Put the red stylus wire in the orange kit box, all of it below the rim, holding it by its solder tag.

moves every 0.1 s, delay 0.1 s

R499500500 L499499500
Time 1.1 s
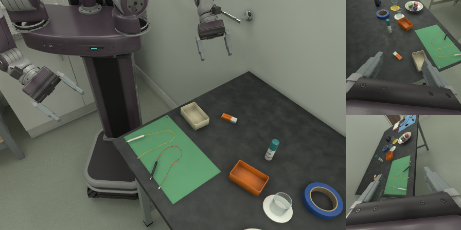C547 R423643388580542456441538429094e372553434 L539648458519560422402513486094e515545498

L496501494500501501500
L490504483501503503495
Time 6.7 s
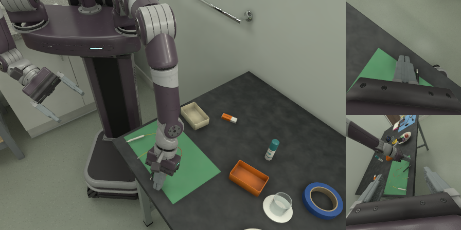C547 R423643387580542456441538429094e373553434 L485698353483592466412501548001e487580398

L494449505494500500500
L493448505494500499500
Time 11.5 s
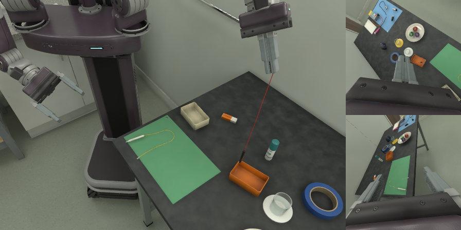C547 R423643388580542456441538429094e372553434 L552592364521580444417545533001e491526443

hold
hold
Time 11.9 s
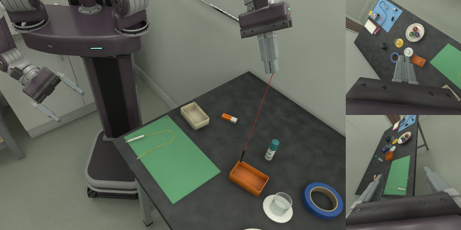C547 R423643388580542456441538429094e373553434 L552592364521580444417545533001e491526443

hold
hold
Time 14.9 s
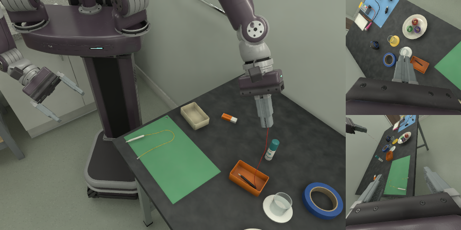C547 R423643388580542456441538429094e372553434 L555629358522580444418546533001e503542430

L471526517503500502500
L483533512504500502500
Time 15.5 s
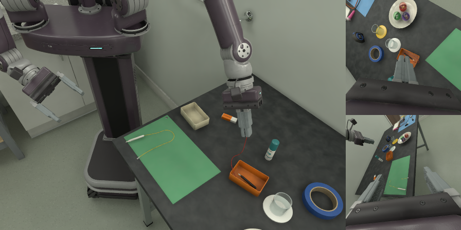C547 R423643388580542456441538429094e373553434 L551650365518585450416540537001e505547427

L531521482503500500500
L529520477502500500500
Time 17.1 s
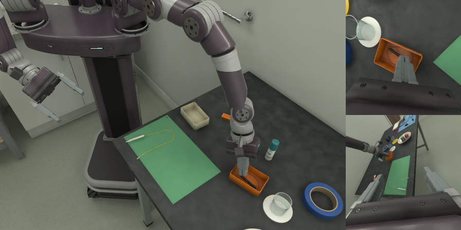C547 R423643387580542456441538429094e372553434 L556697363513593465414528543001e517588415

hold
hold
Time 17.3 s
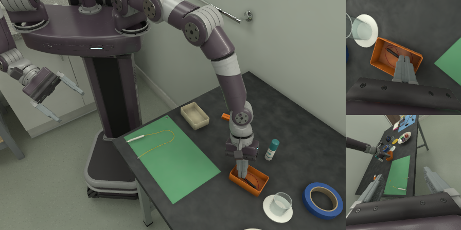C547 R423643388580542456441538429094e372553434 L556700363513593465414528543001e517591414

hold
hold
L499499501500500500510
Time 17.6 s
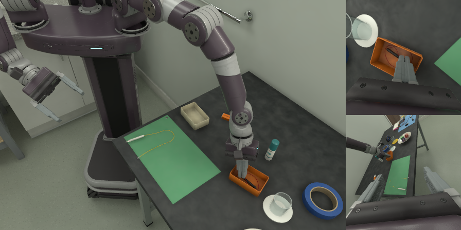C547 R423643388580542456441538429094e372553434 L556700363513593465414528543001e517591414

L499499501500500500509
hold
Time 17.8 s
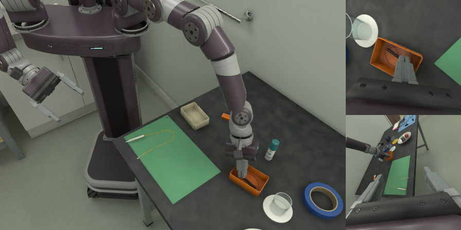C547 R423643388580542456441538429094e372553434 L556700363513593465414528543002e517591414

hold
L499492502
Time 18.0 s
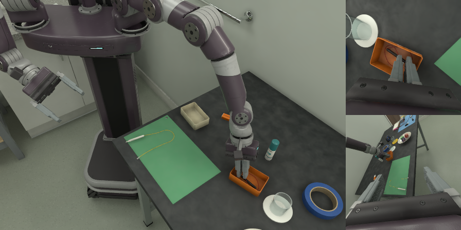C547 R423643388580542456441538429094e372553434 L556700363513593465414528543010e517591414

L498482503
L497470506
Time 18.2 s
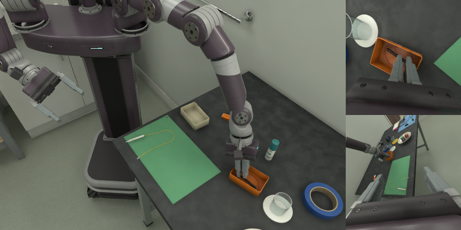C547 R423643388580542456441538429094e372553434 L556699363513593465414528543010e517590414

L495459509
L492453513500500500539
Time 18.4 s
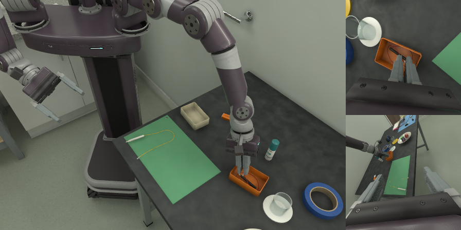C547 R423643387580542456441538429094e372553434 L555693364513593465414528543010e517584415

L487452516499500500500
L482454519498500500540
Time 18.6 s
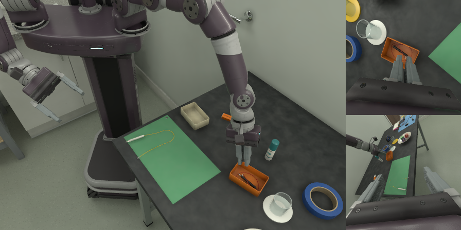C547 R423643388580542456441538429094e372553434 L554682366513592464414529543024e516573417

L478457522498500500536
L477464522498500500530
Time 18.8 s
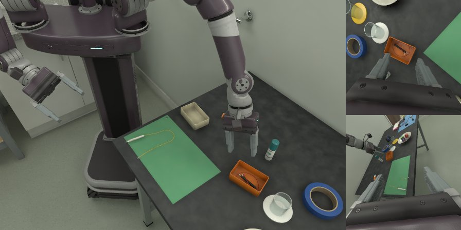C547 R423643388580542456441538429094e372553434 L551672370514592463414530542064e513562421

L479473520
L485484514499500500500
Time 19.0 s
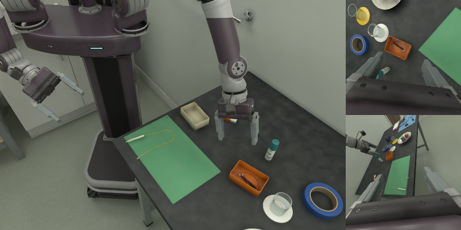C547 R423643388580542456441538429094e372553434 L546663374515591461414532541094e508554426

L493493507
hold
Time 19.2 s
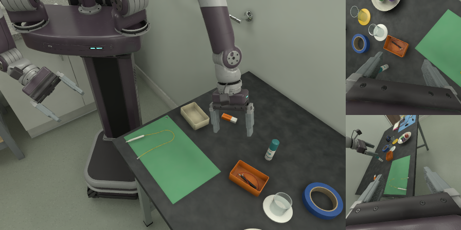C547 R423643388580542456441538429094e373553434 L543660377515590460414532540094e505550428

hold
hold
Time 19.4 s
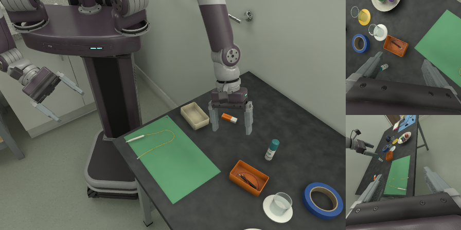C547 R423643388580542456441538429094e373553434 L542659378515590460414532541094e505549429

hold
hold
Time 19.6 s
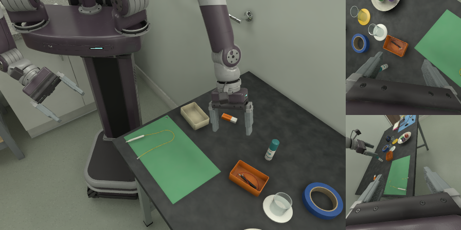C547 R423643387580542456441538429094e373553434 L543660378515590460414532541094e505550429

hold
hold
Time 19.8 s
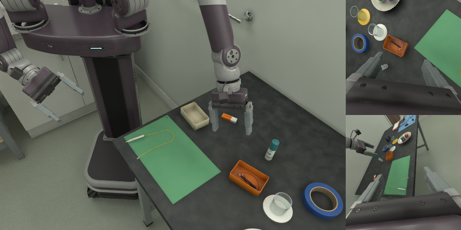C547 R423643388580542456441538429094e372553434 L542659378515590460414532541094e505549429

hold
hold
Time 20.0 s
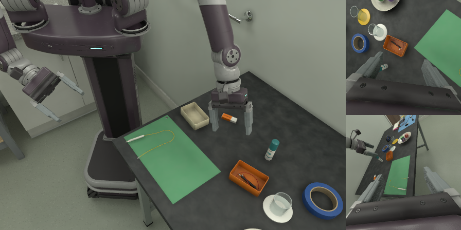C547 R423643388580542456441538429094e373553434 L542659378515590460414532541094e505549429

hold
hold
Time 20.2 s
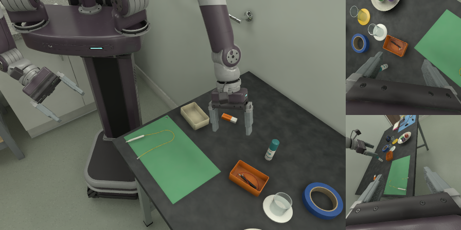C547 R423643388580542456441538429094e373553434 L542660378515590460414532541094e505549429

hold
L499499501
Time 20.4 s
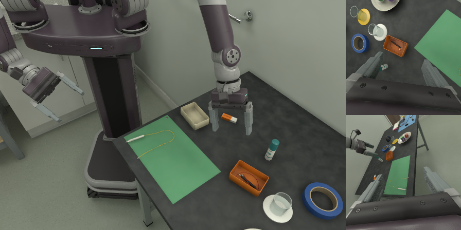C547 R423643388580542456441538429094e372553434 L542659378515590460414532541094e505549429

hold
hold
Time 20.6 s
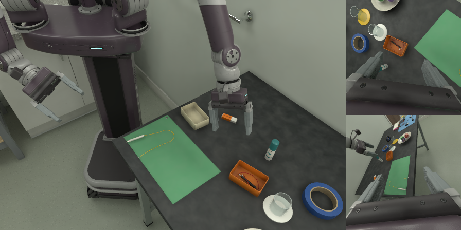C547 R423643388580542456441538429094e372553434 L542659378515590460414532541094e505549429

done
